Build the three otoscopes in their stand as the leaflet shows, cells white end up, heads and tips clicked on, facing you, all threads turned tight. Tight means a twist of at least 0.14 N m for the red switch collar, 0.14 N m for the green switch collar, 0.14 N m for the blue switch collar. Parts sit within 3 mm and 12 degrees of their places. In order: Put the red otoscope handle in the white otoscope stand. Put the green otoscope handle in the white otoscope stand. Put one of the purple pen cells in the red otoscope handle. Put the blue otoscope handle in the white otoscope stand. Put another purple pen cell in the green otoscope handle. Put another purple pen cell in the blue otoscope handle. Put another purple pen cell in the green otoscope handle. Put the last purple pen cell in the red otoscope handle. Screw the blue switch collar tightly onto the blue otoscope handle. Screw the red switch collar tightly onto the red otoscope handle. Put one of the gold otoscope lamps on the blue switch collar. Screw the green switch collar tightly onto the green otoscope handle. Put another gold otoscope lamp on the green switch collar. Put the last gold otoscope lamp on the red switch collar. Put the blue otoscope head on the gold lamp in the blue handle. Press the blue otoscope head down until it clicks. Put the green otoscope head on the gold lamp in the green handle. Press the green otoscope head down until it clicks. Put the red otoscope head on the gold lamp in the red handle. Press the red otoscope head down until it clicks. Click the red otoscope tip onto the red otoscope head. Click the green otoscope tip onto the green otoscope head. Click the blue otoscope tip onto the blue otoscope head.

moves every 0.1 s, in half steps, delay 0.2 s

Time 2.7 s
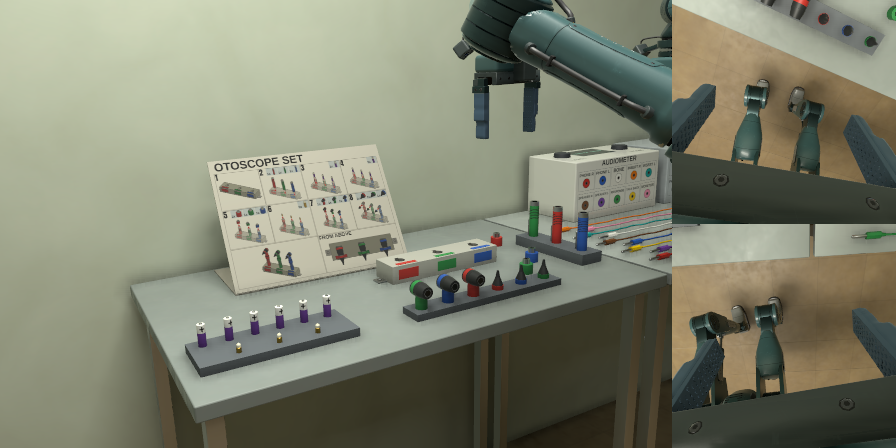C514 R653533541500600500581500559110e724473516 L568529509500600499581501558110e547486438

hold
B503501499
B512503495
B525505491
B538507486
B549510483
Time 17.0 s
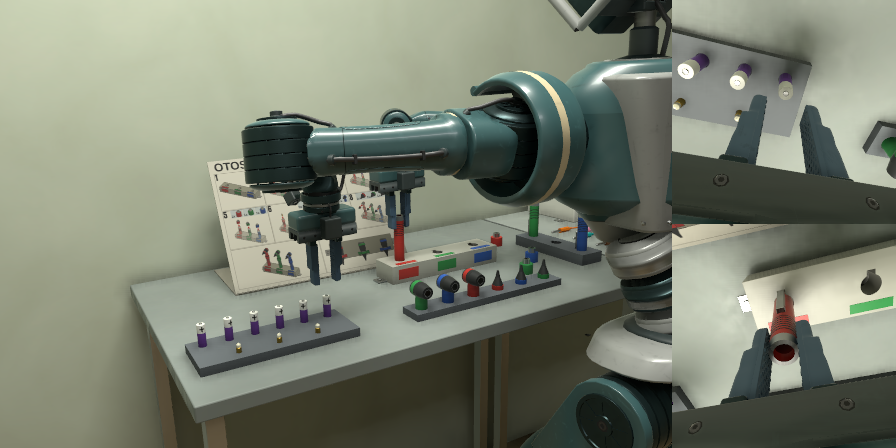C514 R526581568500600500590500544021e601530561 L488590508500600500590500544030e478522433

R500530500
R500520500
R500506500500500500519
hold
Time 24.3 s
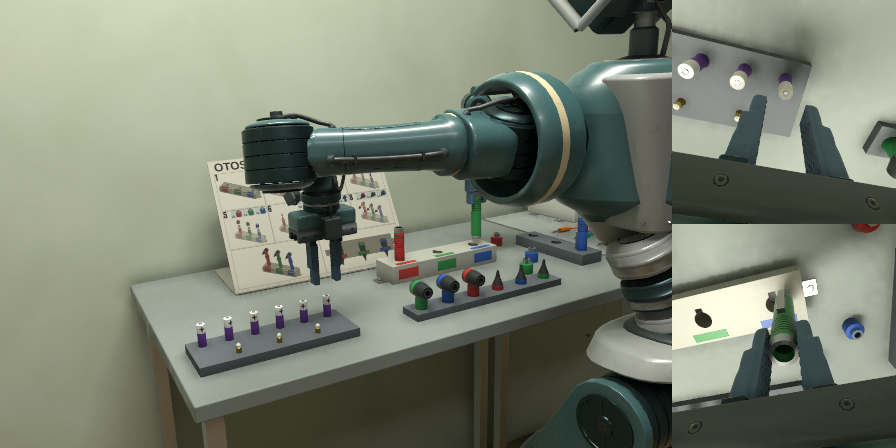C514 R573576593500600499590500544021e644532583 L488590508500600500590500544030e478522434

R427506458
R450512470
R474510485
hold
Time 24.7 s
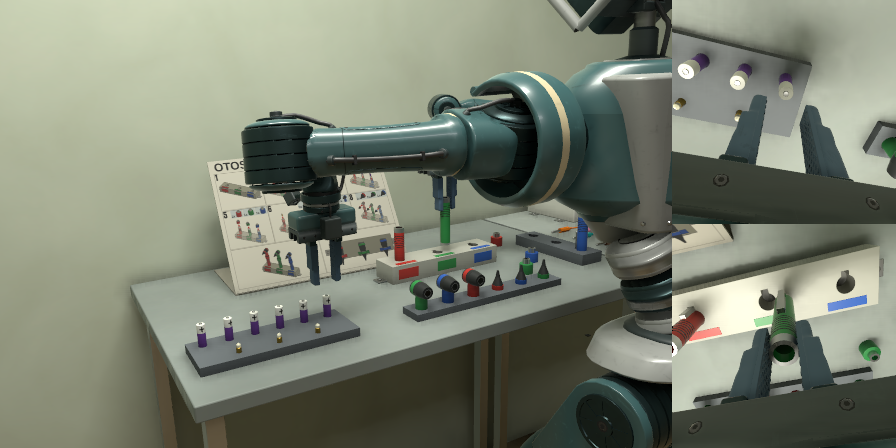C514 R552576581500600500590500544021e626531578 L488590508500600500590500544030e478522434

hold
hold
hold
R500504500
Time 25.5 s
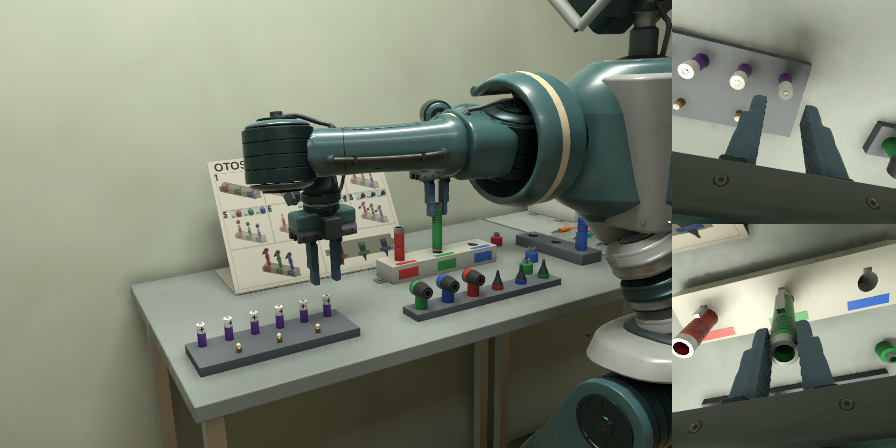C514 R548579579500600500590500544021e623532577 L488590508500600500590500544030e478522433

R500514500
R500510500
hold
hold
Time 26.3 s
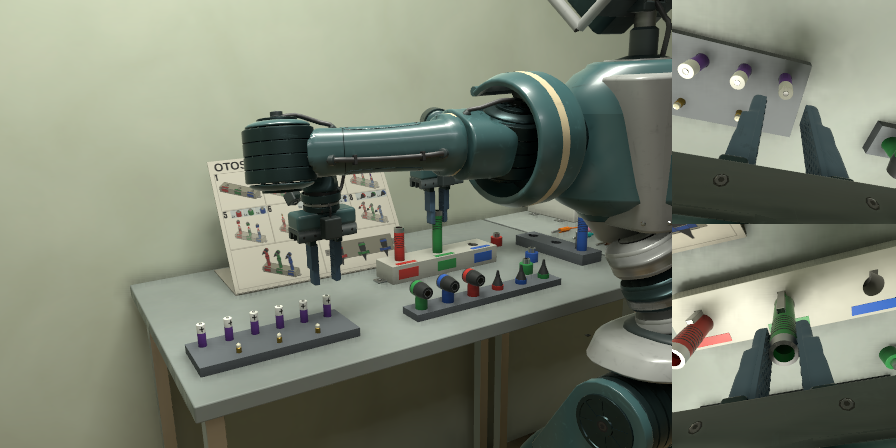C514 R549584579500600500590500544021e623534576 L488590508500600500590500544030e478522433

R500518500
R500506500500500500519
hold
hold
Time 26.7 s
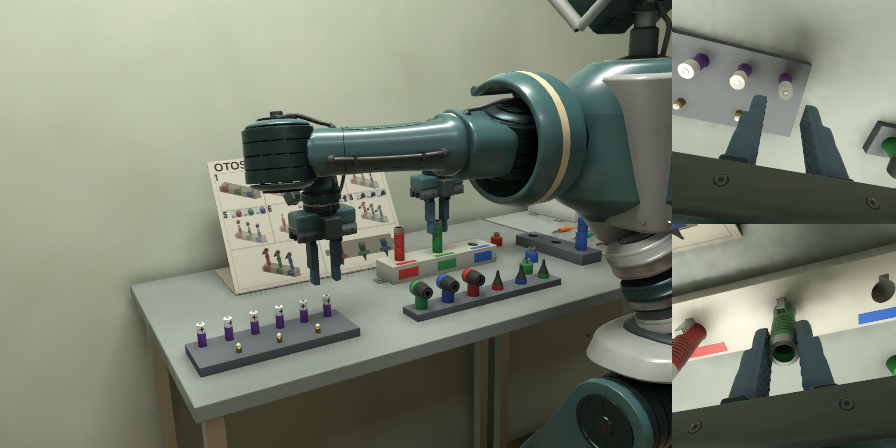C514 R549588579500600500590500544021e623537576 L488590508500600500590500544030e478522433

hold
hold
hold
hold
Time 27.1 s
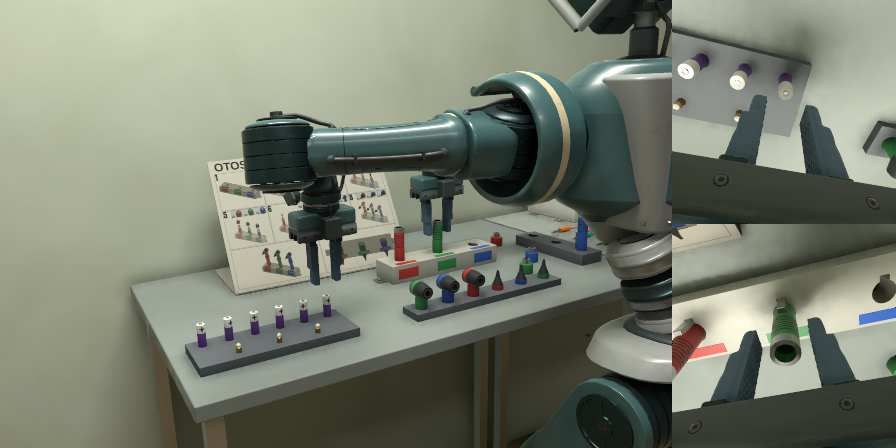C514 R549589579500600500590500544040e623537576 L488590508500600500590500544030e478522433

hold
hold
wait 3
R500474500 L500518503
R504450501 L498536506
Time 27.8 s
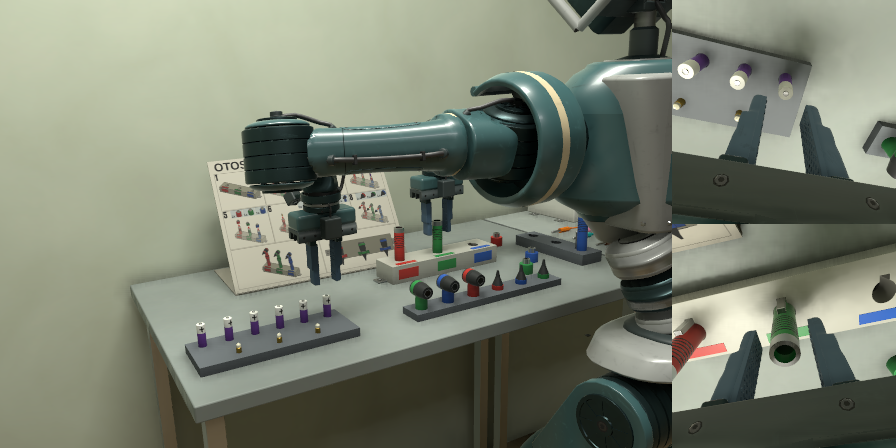C514 R549589579500600500590500544040e623537576 L488590508500600500590500544030e478522433

R526438502 L499544504
R556448502 L499538502502500501479e499496512
R585466506e580502527 L502522501
R604486505e598514526 L500508500
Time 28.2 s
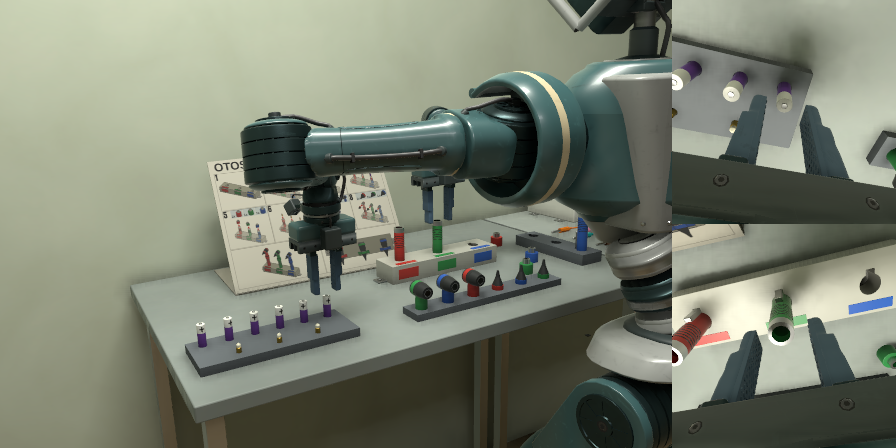C514 R551580579500600500590500544040e625533577 L488596508500600500590500544030e478523436

R612500506
R614500505
R614500505
R614500505 L500500500500500500496
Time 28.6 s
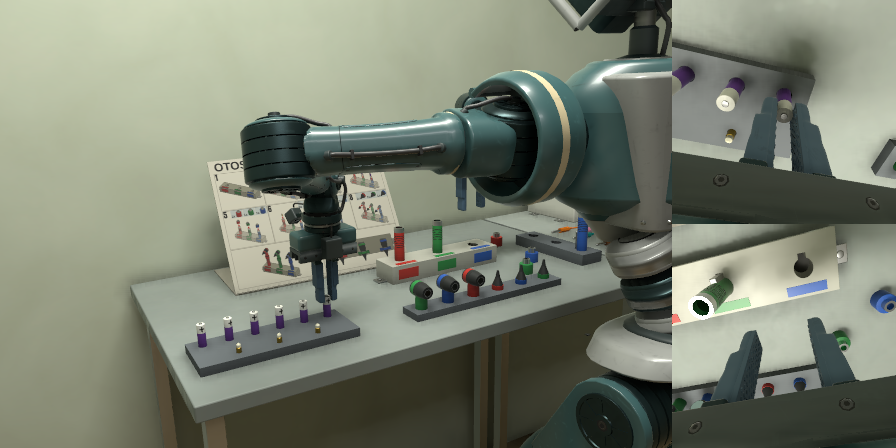C514 R571576580499600501590500544040e645534583 L488599508500600500590500544013e477523436

R612500506
R615502506
R614502505
R614500505
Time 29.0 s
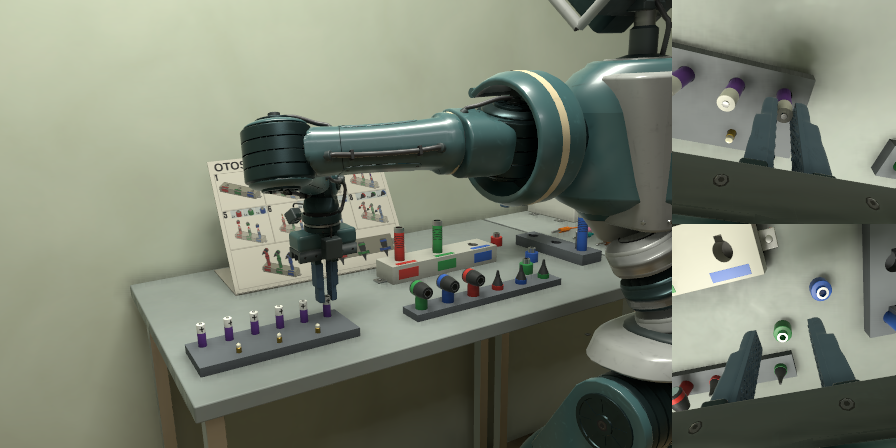C514 R591575581499600501590500544040e668534582 L488599508500600501590500544013e477523436

R611500505
R604504505498500499500
R579510504
R555514503
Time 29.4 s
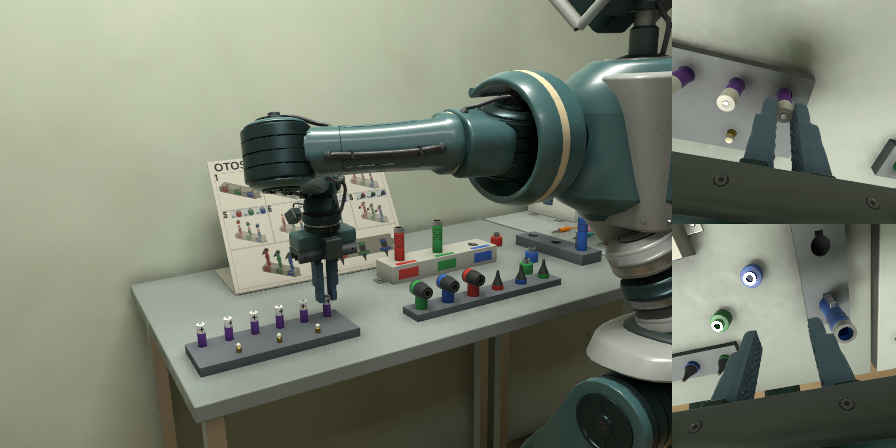C514 R615575582499600501590500544040e692533574 L488599508500600501590500544013e477523436

R529510501
hold
hold
hold
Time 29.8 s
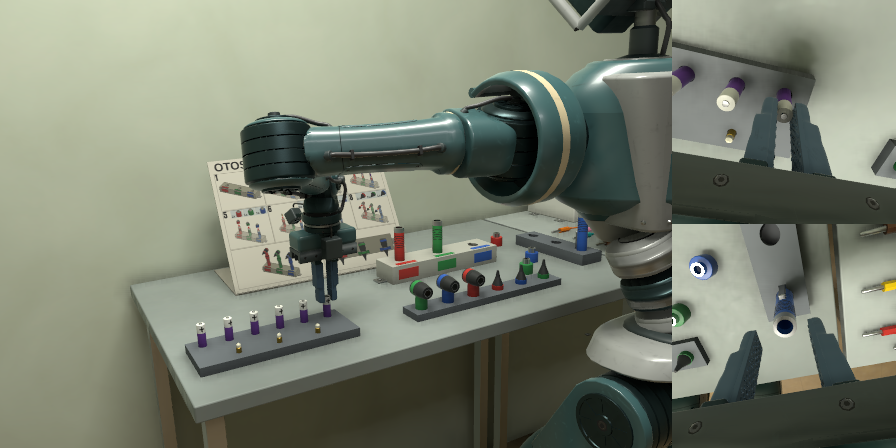C514 R631578582500600500590500544040e704531566 L488599508500600501590500544013e477523436

R499522502
R498544499
R498552499
R498544499
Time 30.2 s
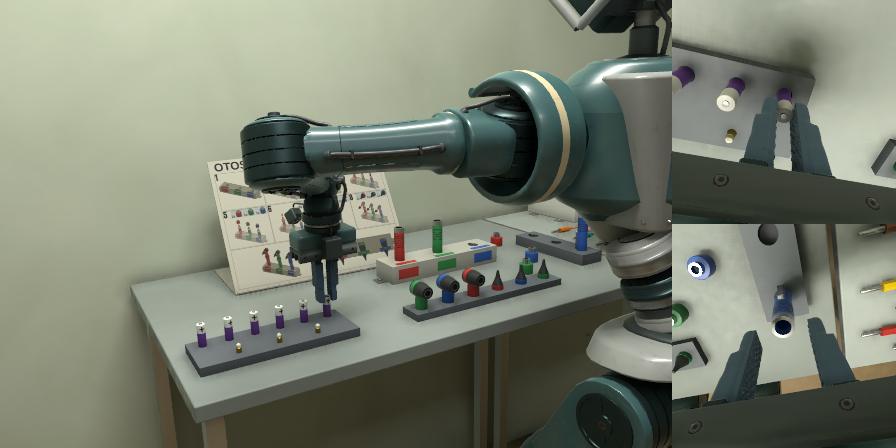C514 R631578582500600500590500544040e704532566 L488599508500600501590500544013e477523436

R500526500
R500510500
hold
R500500500500500500476
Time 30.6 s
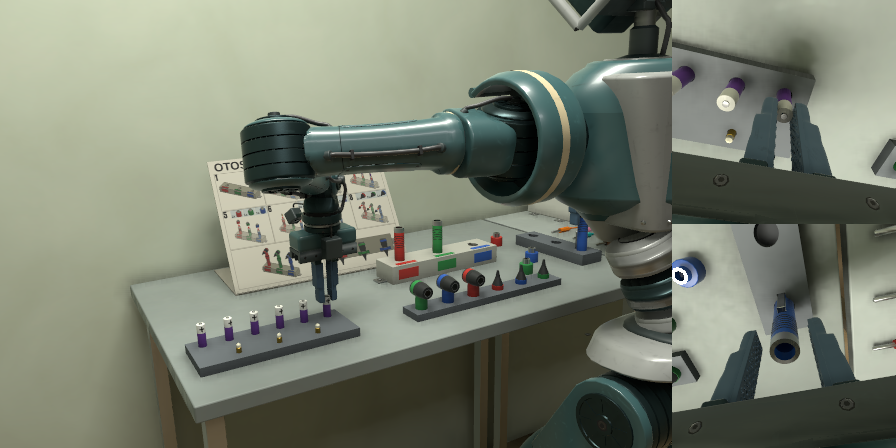C514 R631588582500600500590500544040e704535566 L488599508500600500590500544013e477523436

hold
hold
hold
hold
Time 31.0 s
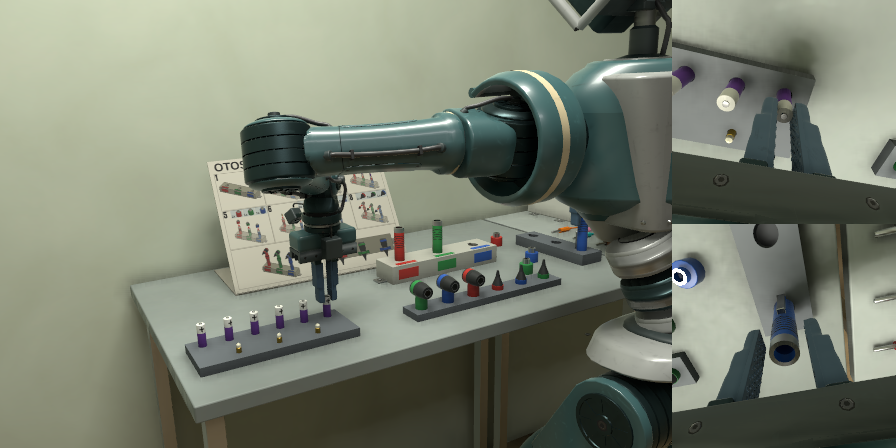C514 R631588582500600500590500544030e704535566 L488599508500600501590500544013e477523436

hold
R500500500500500500493
R500500500500500500504
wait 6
R500474500
R494450501
R466444505
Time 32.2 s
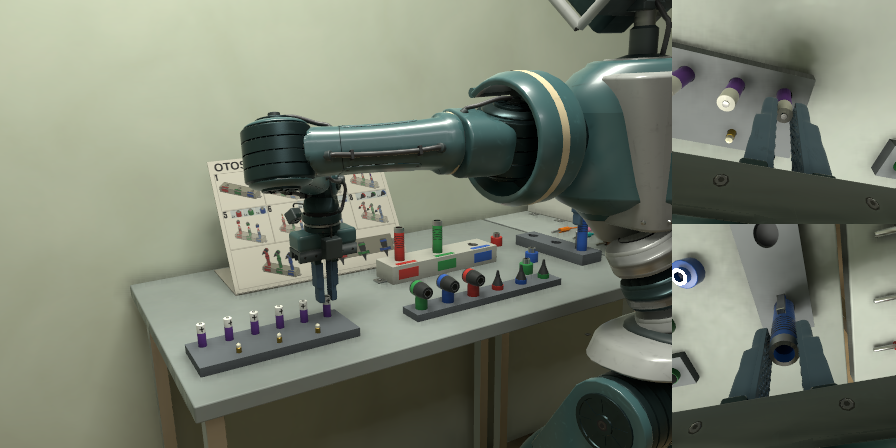C514 R631588582500600500590500544021e704535566 L488599508500600501590500544013e477523436

R432454507
R406470512e408500556
R392486514 L500500500
R389496515
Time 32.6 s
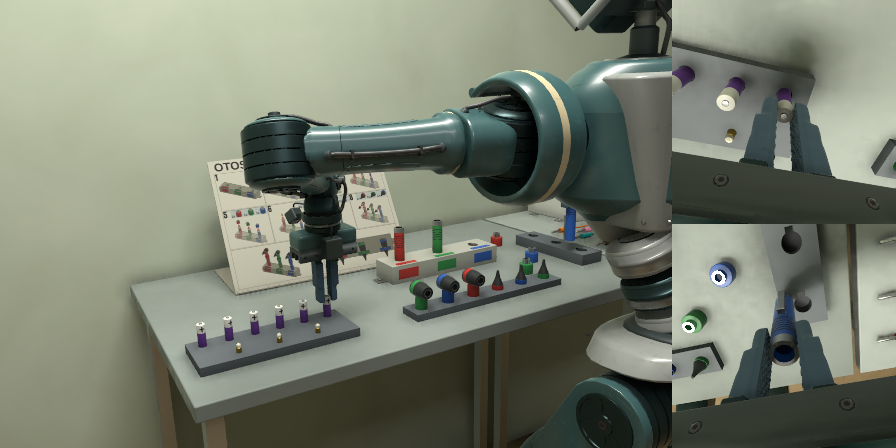C514 R621577583500600500590500544021e697534571 L488599508500600500590500544013e477523436

R388496514
R390496513
R390496513
R390498513
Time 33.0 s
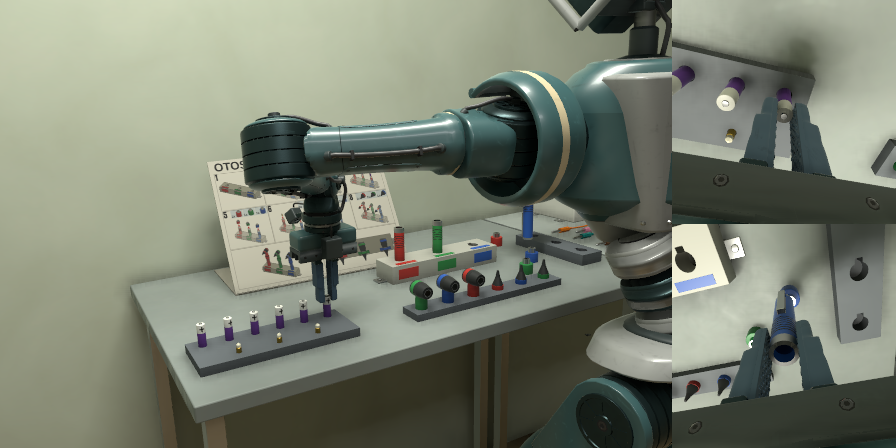C514 R598576586500600499590500544021e674534581 L488599508500600500590500544013e477523436

R398500514
R419508512
R444514508
R472512504
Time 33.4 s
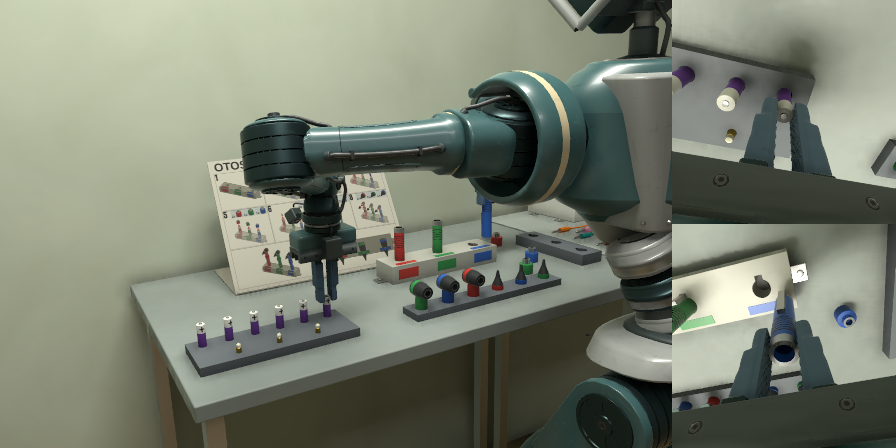C514 R578576589500600499590500544021e652534583 L488599508500600500590500544013e477523436

hold
hold
hold
hold
